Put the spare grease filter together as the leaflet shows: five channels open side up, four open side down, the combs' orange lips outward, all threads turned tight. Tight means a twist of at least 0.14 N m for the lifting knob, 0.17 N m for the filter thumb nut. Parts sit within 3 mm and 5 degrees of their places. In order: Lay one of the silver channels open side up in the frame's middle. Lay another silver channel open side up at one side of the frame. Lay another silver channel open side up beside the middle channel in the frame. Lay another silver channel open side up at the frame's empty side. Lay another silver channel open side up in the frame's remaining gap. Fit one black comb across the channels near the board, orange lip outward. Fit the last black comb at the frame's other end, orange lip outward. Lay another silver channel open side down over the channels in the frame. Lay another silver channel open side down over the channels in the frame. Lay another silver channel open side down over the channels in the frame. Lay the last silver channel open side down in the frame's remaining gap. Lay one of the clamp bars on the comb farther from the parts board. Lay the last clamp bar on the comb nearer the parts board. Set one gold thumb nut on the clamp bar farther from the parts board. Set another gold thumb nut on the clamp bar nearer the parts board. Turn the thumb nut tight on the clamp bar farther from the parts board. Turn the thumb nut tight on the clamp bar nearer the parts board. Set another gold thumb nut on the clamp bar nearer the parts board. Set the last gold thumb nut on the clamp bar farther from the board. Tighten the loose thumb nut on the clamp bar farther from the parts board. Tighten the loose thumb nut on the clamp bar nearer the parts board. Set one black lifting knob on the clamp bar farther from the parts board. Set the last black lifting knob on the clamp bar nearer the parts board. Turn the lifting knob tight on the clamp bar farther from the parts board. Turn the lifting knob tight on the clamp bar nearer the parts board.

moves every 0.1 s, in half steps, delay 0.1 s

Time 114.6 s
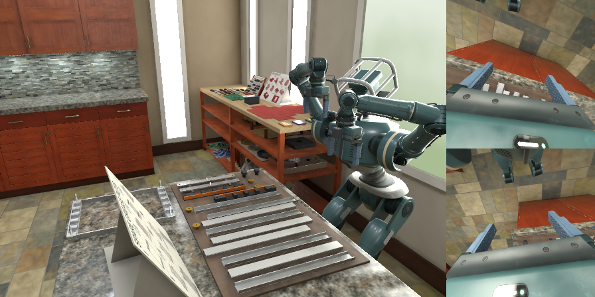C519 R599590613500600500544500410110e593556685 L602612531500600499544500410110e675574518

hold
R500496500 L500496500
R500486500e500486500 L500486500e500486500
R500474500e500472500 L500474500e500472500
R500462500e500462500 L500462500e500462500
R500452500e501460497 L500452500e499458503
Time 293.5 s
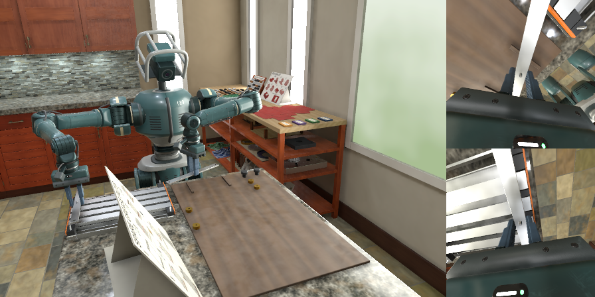C519 R368636507504600500406503467023e319578567 L463634559499600501427499569023e526571602

L456494457498440501500
R500500500 L455494455498440501500
L455494455499440503500
L455494455501442502500
L452496452501442502500
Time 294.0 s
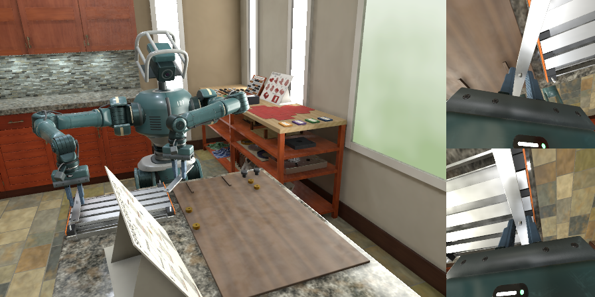C519 R368636507504600500406503467023e319578567 L451633547498600500402498519023e511570594

L448494449498440501500
L444498444498444501500
L441504441498452501500
L452516452498466501500
L475528473
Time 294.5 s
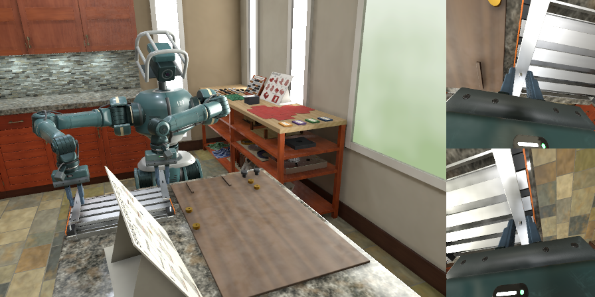C519 R368636507504600500406503467023e319578567 L436633532497600500405497470023e491572587

L493528492
hold
L500502500500500500500
hold
hold
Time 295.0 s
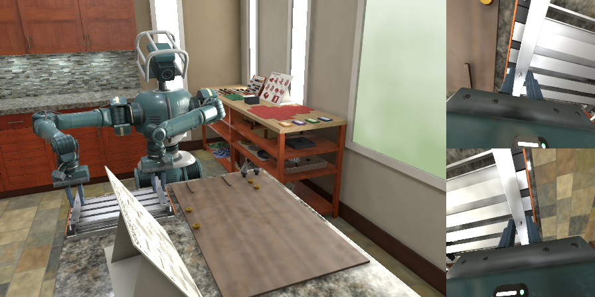C519 R368636507504600500406503467023e319578567 L434637530497600499406497466023e486575586

hold
R483504496499500503500 L518504508501500497500
R469510491500500504500 L531510514502500495500
R476512492 L525512510
R492512497 L508512503
R500512500 L500512500
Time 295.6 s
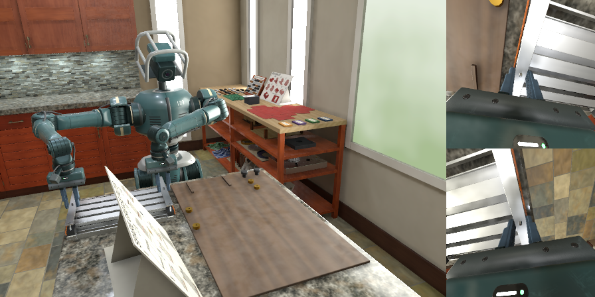C519 R363638506502600500405502467023e319579567 L439639532499600500406499466023e490575587

R500514500 L499512498
R501518502 L500514500
R501518502 L500516500
R501516502 L500514500
R501520502 L499512498
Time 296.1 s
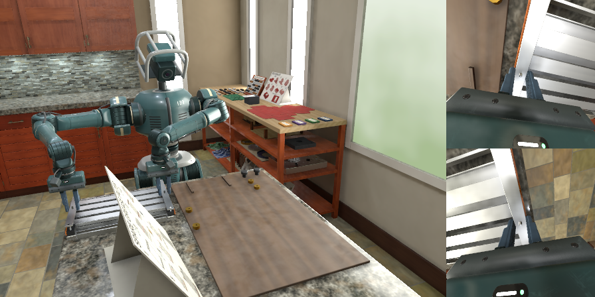C519 R363641506502600499405501467023e318580567 L439642532499600500406499467023e489577586

hold
hold
hold
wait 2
L499502496
hold
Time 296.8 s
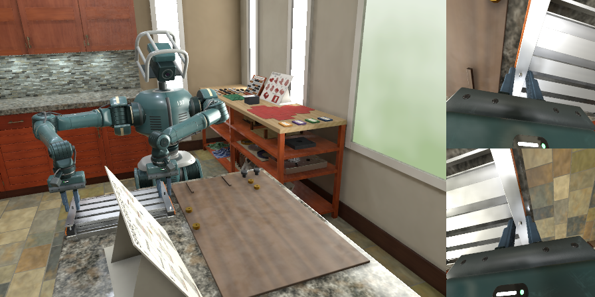C519 R364641506501600499405501468023e319580567 L439644532499600500406499466023e489578586

L499502496
hold
hold
L499502498500500500515
hold
hold
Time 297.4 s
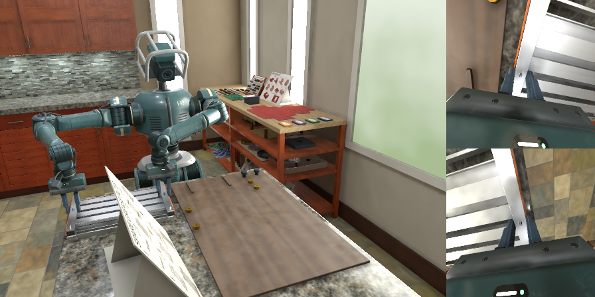C519 R364643506501600500406501467023e319580567 L439644532499600500406500466028e489578586

L502502499
hold
hold
R498492501 L500494500
R498468501 L498480501
R508448503499500498500 L498458501
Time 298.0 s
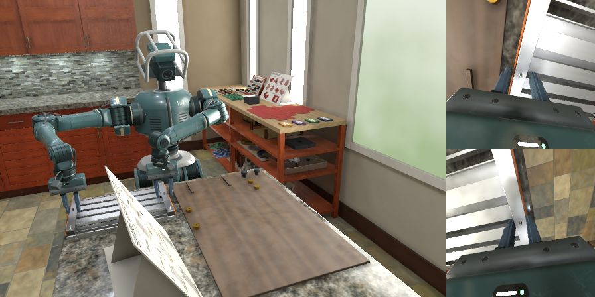C519 R364642506502600500406501467023e319580567 L439644531499600500406499466038e489578586

R523444509 L500438500
R526470507501500497500 L500426500
R518506502 L500420500
R505526502 L500428500
L498446501
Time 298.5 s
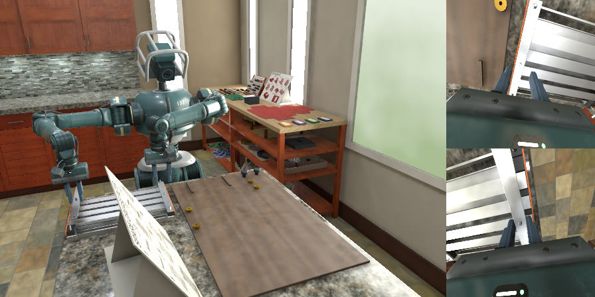C519 R368634507503600500406503467023e319578566 L439627531499600500406499466038e489570588

R500504500 L500466500
hold
L500498500
hold
hold
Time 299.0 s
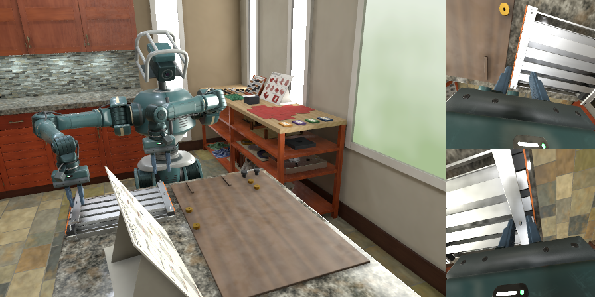C519 R368636507503600500406503467023e319579566 L439619531499600500406499466038e488566588

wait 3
L501500502
hold
L501500502
hold
hold
R483504496499500503500e500494500
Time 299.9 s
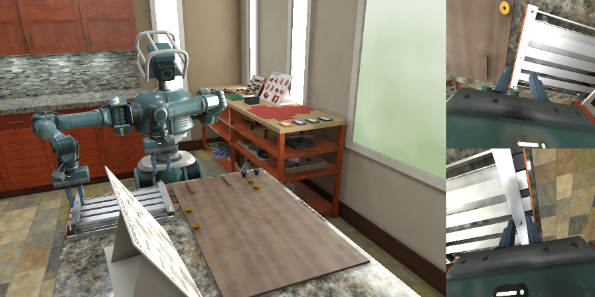C519 R368636507503600500406503467023e319579566 L439619532499600500406499466038e488566588

R469508492500500504500
R476510492500500504500
R490512497
R502512499
R503514501
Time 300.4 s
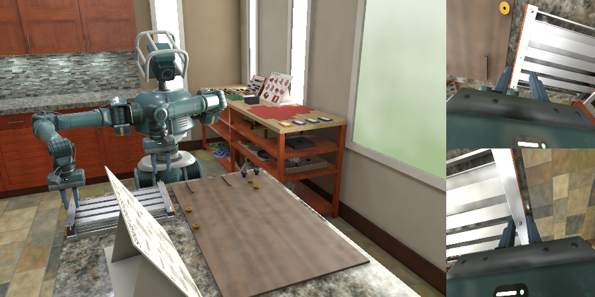C519 R363639506501600500406500467023e319579567 L439619532499600500406499466038e488566588

R501516502
R498516501
R498514501
R498510501
R501506502
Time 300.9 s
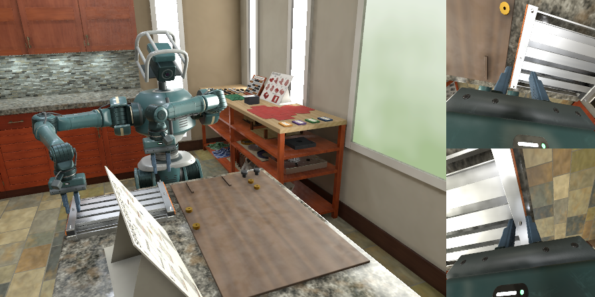C519 R364643506501600500406500467023e319580567 L439619532499600500406499466038e488566588

hold
hold
R501504502500500500515 L500500500500500500503
hold
hold
hold
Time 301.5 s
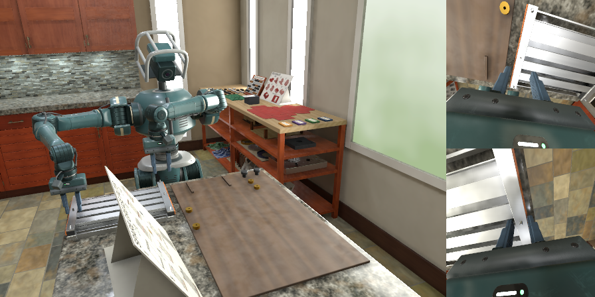C519 R364643506501600500406501467033e319580567 L439619532499600500406499466041e488566588

R497494499 L509502501
R497480499500498500500 L530506506
R508458499 L554510513499498498500
R523442500 L577512518
R548446501 L593514520500500500500
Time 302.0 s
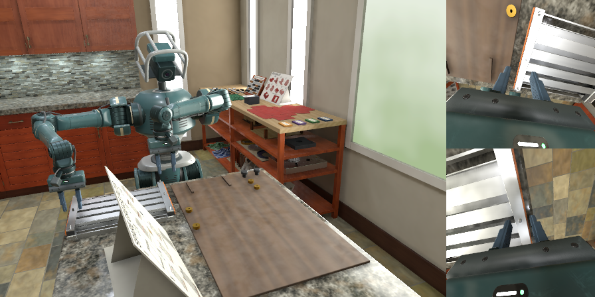C519 R364639506501600500406501466038e319579567 L445620533500600500406500466041e494565590

R576470503 L601518523e589498532
R598490503 L601518523e585498538
R604500503 L601516523
R602504504e564486461 L601518523
R603506506e567486464 L601518523
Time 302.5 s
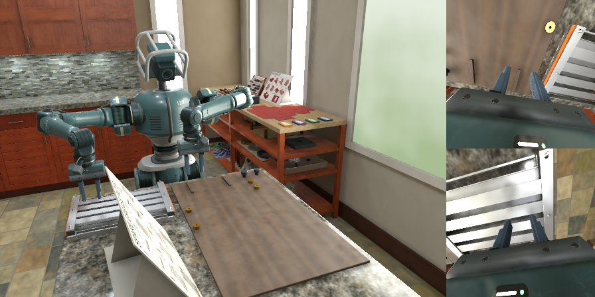C519 R384631507500600500406500466038e329575559 L471625540500600499406500466041e517565599

R602502504 L601518523
R603502506 L601518523
R603504506 L601518523
R602504504 L602516525
R602504504 L602516525
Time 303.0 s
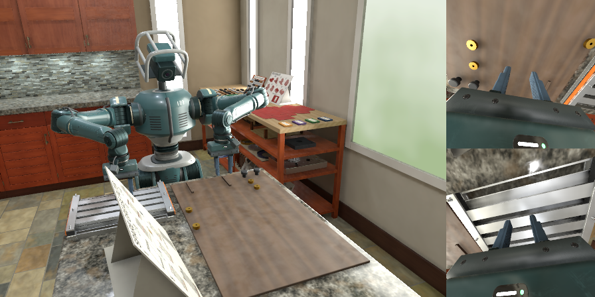C519 R412632509500600500406500466038e349573550 L498630546500600499406500466041e535569612

R604502503 L601518523
R603504506 L596524521
R603504506 L589532520e528514539
R602504504 L566538516
R602504504 L531542508500500500500
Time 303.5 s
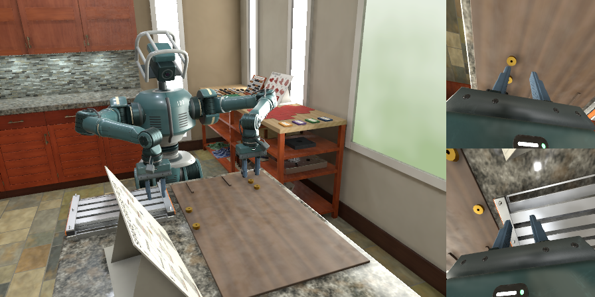C519 R440633510500600500406500466038e374574547 L524636553500600500406500466041e545573624

R596510504 L507534502
R587522503 L499516498
R562532504
R529536502
R506530498
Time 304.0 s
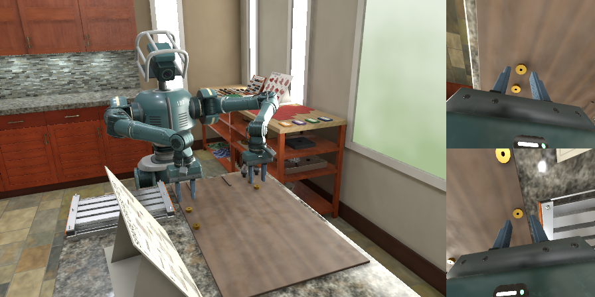C519 R464637512500600500406500466038e399579551 L528642554500600500406500466041e547576626

R499516498
hold
hold
hold
hold
R498510501 L501510502501500502500
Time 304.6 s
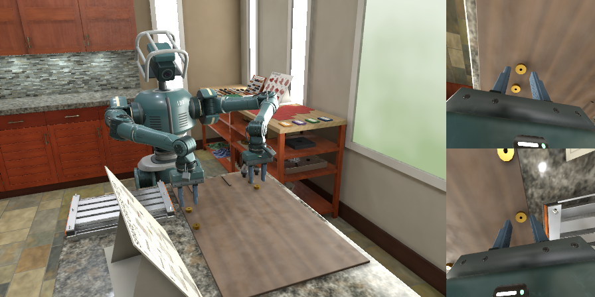C519 R464641512501600500406500466038e400581551 L528642554500600500406500466041e547576626

R499520503 L499520503
R498528501 L499528503
R500528500 L500528500
R500524500 L500522500
R500516500 L500516500498500501500
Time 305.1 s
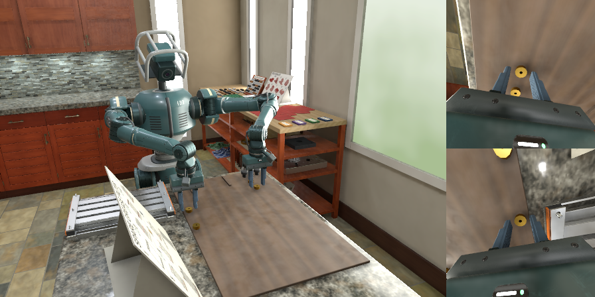C519 R464646512501600500406500466038e400584551 L528647554499600500406499466041e547578625

R500508500
hold
hold
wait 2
R502496499502498499500
R501494497
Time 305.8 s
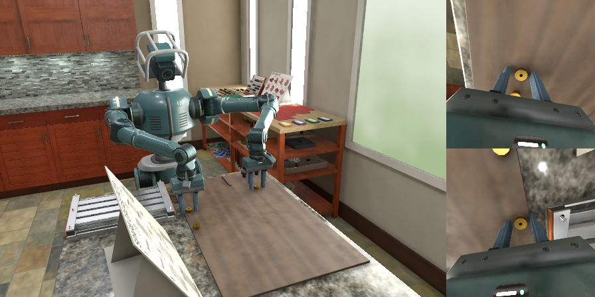C519 R464649512501600500406500466038e400585551 L528649554499600499406499466041e547579626

hold
hold
hold
R500500500500500500462 L500500500500500500460
hold
hold
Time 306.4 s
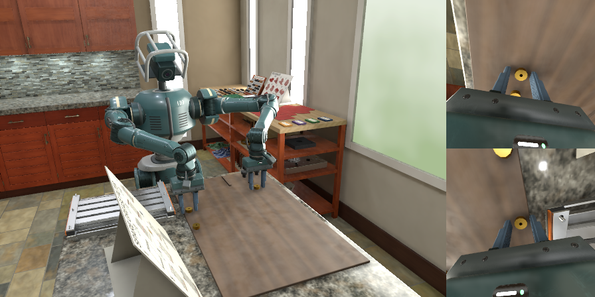C519 R464648512501600501406501465036e401585551 L528649554499600499406499466039e547579626

hold
hold
hold
R500490500 L500492500
R500474500 L500476500
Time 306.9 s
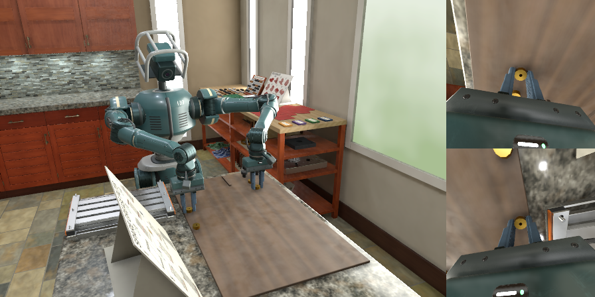C519 R464648512501600501406501465023e401585551 L528649554499600499406499466024e547579626

R490452502500496500500 L491456499
R472436504500486500500 L477440500500496500500
R443442509500468500500 L450442504502492499500
R415466513502448499500e400464480 L421462507502484499500e485472482
R395484517503432501500 L402482507502478499500e479478474
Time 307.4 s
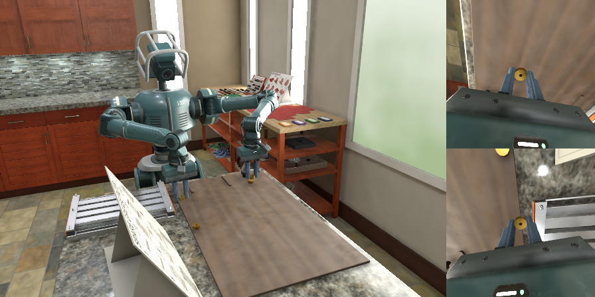C519 R456635513501600500413501450023e392578549 L521637555499600499408499462024e546574625

R389492519503418501500 L396490508500474500500e475482469
R389492519501408502500 L396492508500472500500e471484464
R391492518500402500500 L396492508500470500500e465482460
R393494517502398499500 L396494508501468502500e460482457
R393494517503396501500 L397494510501466502500
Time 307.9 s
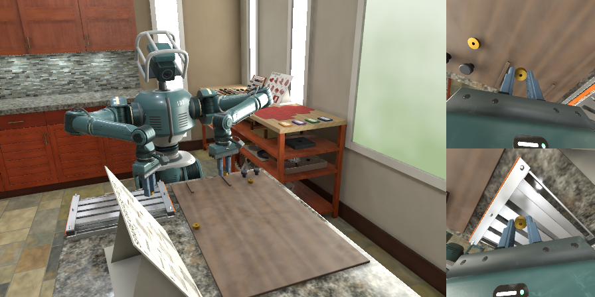C519 R427633518500600500477500403023e361574548 L493634556500600500420499440024e539569616

R395494517501396502500 L398492509500466500500
R397494516500396500500 L396492508500466500500
R397494516503396501500 L396494508500464500500
R395494517503394501500 L396494508501464502500
R394492519500396500500e416508556 L396492508501466502500
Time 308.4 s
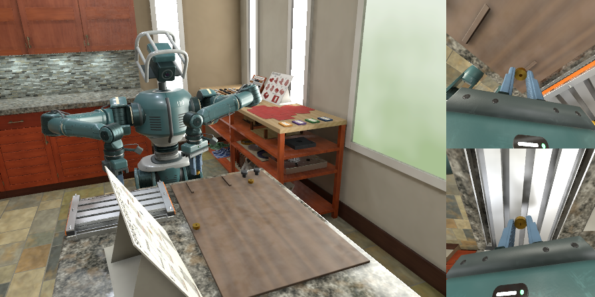C519 R398631522500600500567500426023e334576556 L465633558500600500444500417024e525565604

R392492520500400500500e417508564 L396492508500470500500
R391492518502406499500 L396492508500472500500
R391494518503414501500 L398492507500474500500
R393496517501428502500 L400496508500478500500
R398502518501442502500 L405504509501482502500
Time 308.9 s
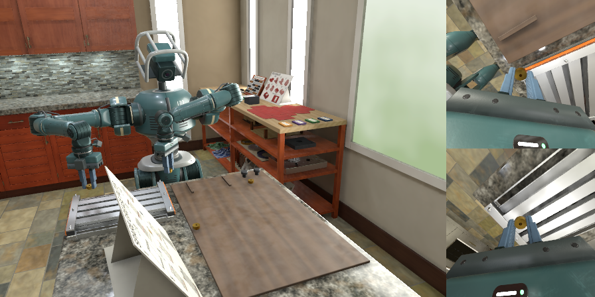C519 R369629526501600500600499503023e313580573 L437630560500600500468500405024e504561594

R420514515502460499500 L427518506501488502500
R458530508501480502500 L465530503
R487530501 L491528499
R500516500 L502514499
hold
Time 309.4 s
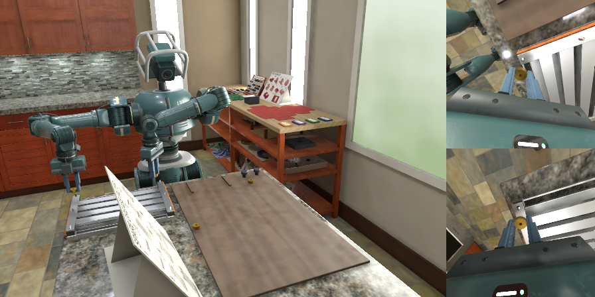C519 R356635529500600500596500527023e305585584 L424636561499600501474501403024e491564590

L500500500
hold
hold
hold
R496506519499500498500 L518504495497500499500
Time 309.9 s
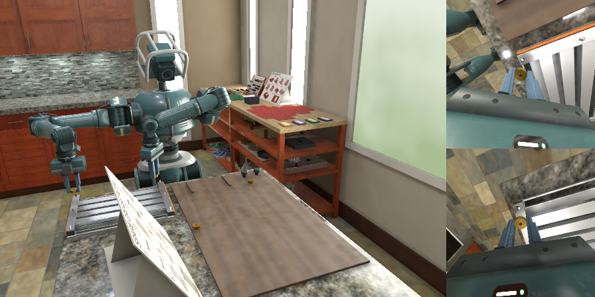C519 R356635529500600500596500527023e304585584 L424636561499600501474500403024e491564590

R491512533 L535508491
R493512526499500498500 L527510492
R497510510 L509510496
R498514501502500499500 L499512498
R500516500 L500514500
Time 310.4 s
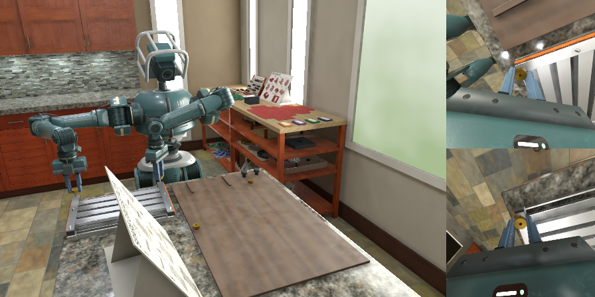C519 R354638533501600499596499527023e302586589 L429638559499600500474500403024e495564590

R502514499 L500516500
R502512499 L500514500
R500508500 L500508500
hold
R500504500
hold
R500504500500508500500 L500504500500506500500
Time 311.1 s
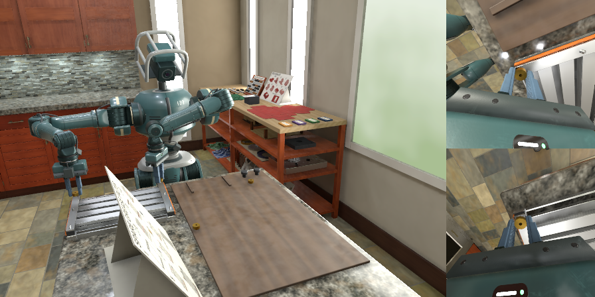C519 R354640533501600500596499527023e302586589 L429641559499600500474499403024e495566590

R500504500500544500500 L500504500500542500500
R500504500500582500500 L500504500500582500500
R500504500500602500500 L500504500500602500500
R500504500502606499500 L499504498500606500500
R500504500502608499500 L499504498500606500500
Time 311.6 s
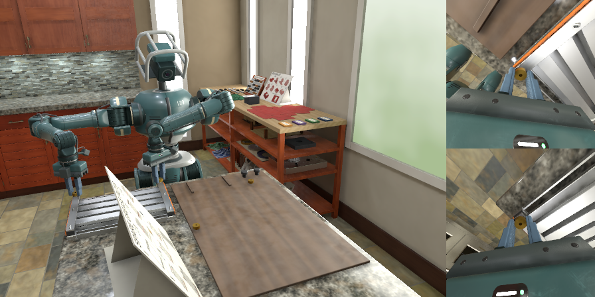C519 R354640533501600500597499477023e302586589 L429641560499600500432499427024e496568589

R502504499500608500500 L499504498500606500500
R502504499500606500500 L499504498499606498500
R502504499502606499500 L499504498500604500500
R502504499502608499500 L499502498500604500500
R502504499500608500500 L499502498500606500500
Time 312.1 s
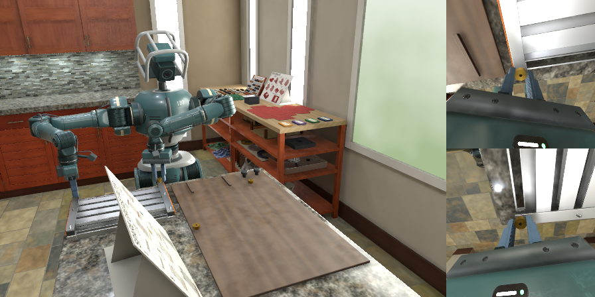C519 R354640533501600500535499406023e302587589 L429641560500600500401500515024e497573588

R502504499500606500500 L497502499500606500500e502506499
R502504499501606497500 L497502499500606500500
R502504499501608497500 L497502499500606500500
R502504499502608499500 L497502499500606500500
R502504499502606499500 L497502499500606500500
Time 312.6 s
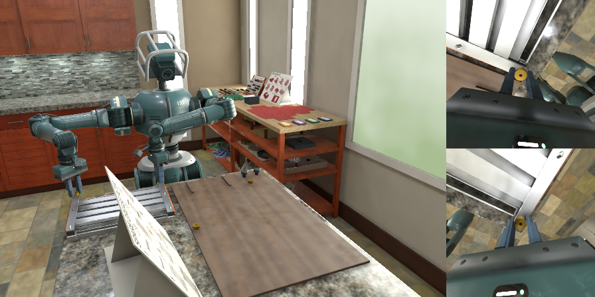C519 R354640533502600500441501419023e302587589 L429641559500600500456500590024e498575588

R502504499502606499500 L497502499500604500500
R502502499500608500500 L497502499500604500500
R502502499500608500500 L497502499500606500500
R502502499501606497500 L498502501500606500500
R502502499502606499500 L498502501500606500500
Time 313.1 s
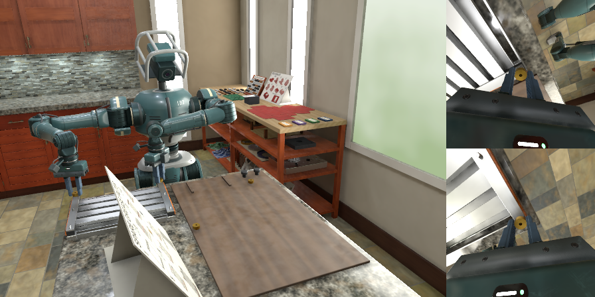C519 R354640533501600500400501504023e302587589 L429641559500600500549501587024e498578588

R502502499500606500500 L498502501500606500500
R500502500500606500500 L498502501500604500500
R500502500500606500500 L498502501500606500500
R500502500500606500500 L498502501499606498500
R500502500502606499500 L498502501499604498500
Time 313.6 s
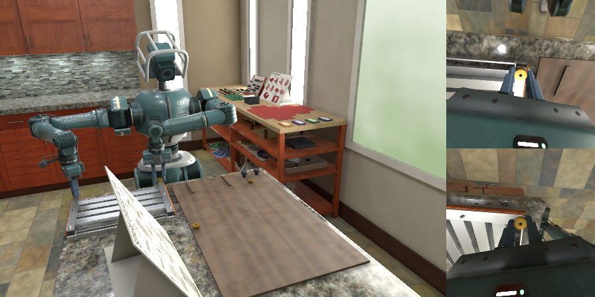C519 R354640533501600500448501585023e302587589 L429641559499600500600501509024e498580588

R500502500502606499500 L498502501500604500500
R500502500500606500500e498496501 L498502501500606500500
R500502500500600500500 L498502501500598500500
R500502500502562499500 L498502501500562500500
R500502500502522499500
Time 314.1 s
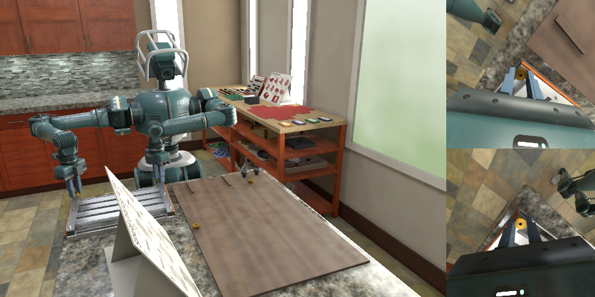C519 R354641533501600500540500591023e302586589 L429641559499600499565500424024e498581588

R500502500500504500500
hold
hold
R500502500500500500512 L500502500500500500512
hold
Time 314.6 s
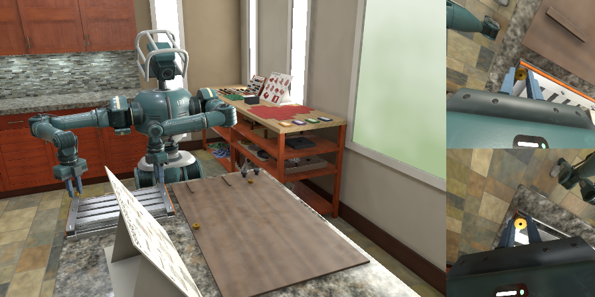C519 R354641533501600500549500587023e302587589 L429641559499600499557500418025e498582588

hold
hold
R500500500500492500500 L500500500500492500500
R500500500500456500500 L500500500500454500500
R500500500500416500500 L500500500500414500500
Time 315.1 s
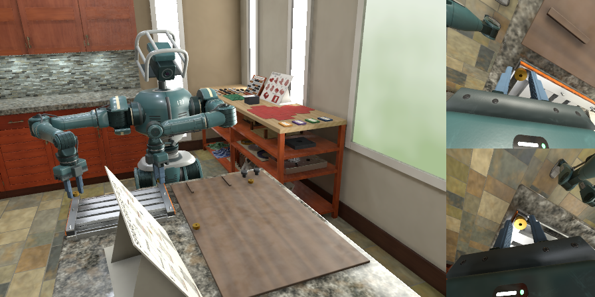C519 R354641533501600500544500590035e302587589 L429641559499600500562500422036e498582588

R500500500500396500500 L500500500500396500500
R500500500499392498500 L500500500500392500500
R500500500500390500500 L500500500500392500500
R500500500498390501500 L498500501500392500500
R500500500498392501500 L500500500500392500500
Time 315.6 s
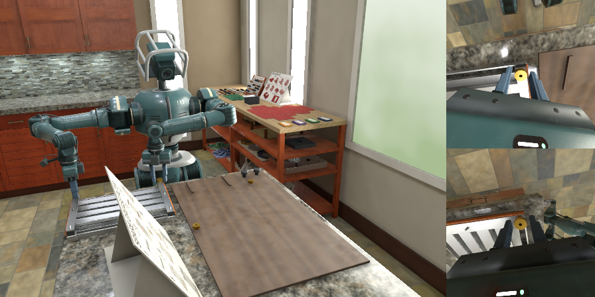C519 R354641533502600500451501587035e302587589 L429641559500600499600500507036e498581588

R500500500500392500500 L500500500501392502500
R500500500500392500500 L500498500499392503500
R499500498500392500500 L500500500500390500500
R500500500500392500500 L500500500500390500500
R500500500500392500500 L500500500500392500500
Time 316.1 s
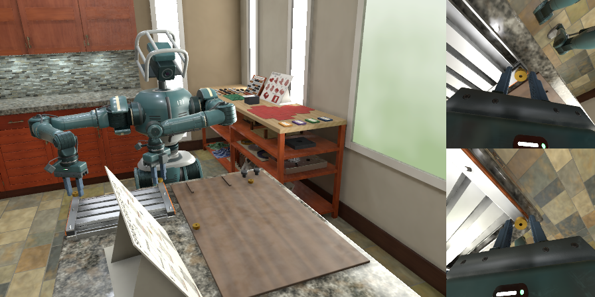C519 R354641533501600500400501506035e302587589 L429641559500600500547500588036e498580588

R500500500499392498500 L502500499500392500500
R500500500499392498500 L500500500500392500500
R500500500498392501500 L500500500500392500500
R500500500498390501500 L500500500500392500500e498488501
R500500500500390500500 L500500500498392501500
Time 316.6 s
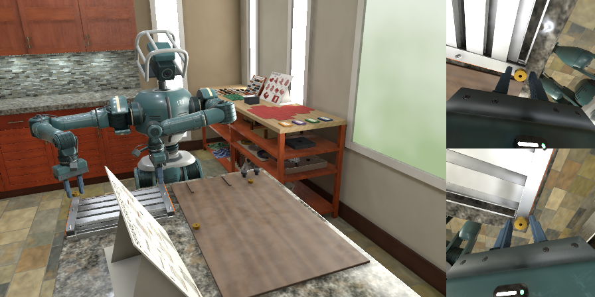C519 R354641533502600500442501419035e302587589 L429641559500600500451500587036e498578588

R500500500500392500500 L500500500498392501500
R500500500500392500500 L500500500500392500500
R500500500500392500500 L500500500501390502500
R500500500500392500500 L500500500501392502500
R500500500500392500500 L502500499500392500500
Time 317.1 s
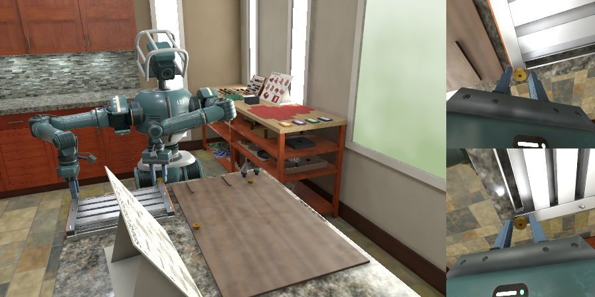C519 R354641533502600500538499407035e302587589 L429641559499600499400499505036e497575588

R500500500500392500500 L500500500500392500500
R500500500499392498500 L498500501500392500500e494482502
R500500500499392498500 L500500500500392500500
R500500500498398501500 L500500500500398500500
R500500500498436501500 L500500500500436500500
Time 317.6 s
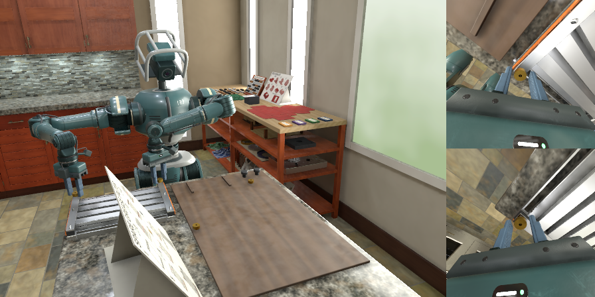C519 R354641533502600500598498482035e302587589 L429641559500600499442499419036e497572588

R500500500500476500500 L500500500500476500500
hold
hold
R500500500500502500464 L500500500500502500464
hold
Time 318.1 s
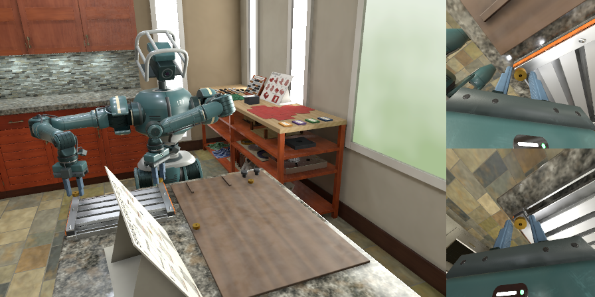C519 R354641533502600500600498501035e302587589 L429641559500600499458499409036e496571588

hold
hold
R500500500500508500500 L500500500500508500500
R500500500500544500500 L500500500500544500500
R500500500500584500500 L500500500500584500500
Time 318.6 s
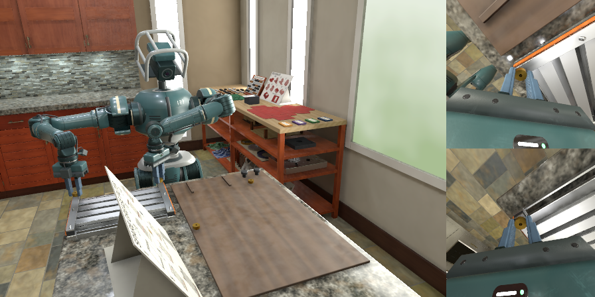C519 R354641533502600499600498494022e302587589 L429641560500600499452499412023e496571588

R500500500502604499500 L499500498500604500500
R500500500502608499500 L499500498500608500500
R502500499502608499500 L499500498500608500500
R502500499500608500500 L499500498500608500500
R502500499500608500500 L499500498500608500500
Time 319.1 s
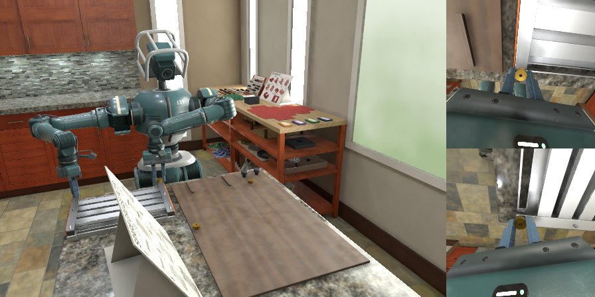C519 R354641533502600500553499415022e302587589 L429641560500600500401500488022e497574588

R502500499500608500500 L499500498500610500500
R502500499502610499500 L497500499500610500500
R502500499502610499500 L497500499500608500500
R502500499500608500500 L497500499500608500500
R502500499500608500500 L497500499500608500500
